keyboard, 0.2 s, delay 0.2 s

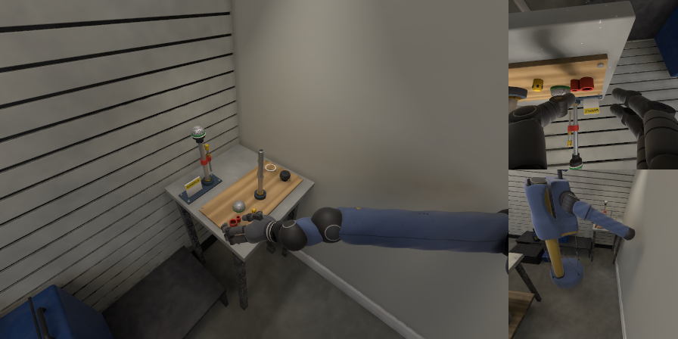R -64 630 438, -63 57 53, -71 -14 -69, 61, tips 0 -42 176, 15 42 178, -15 42 179. Base. Head 11 40. Camera 1462, 0 65 76, 100 0 0

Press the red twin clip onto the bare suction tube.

> a2 r5 w4 k5 q1 l6
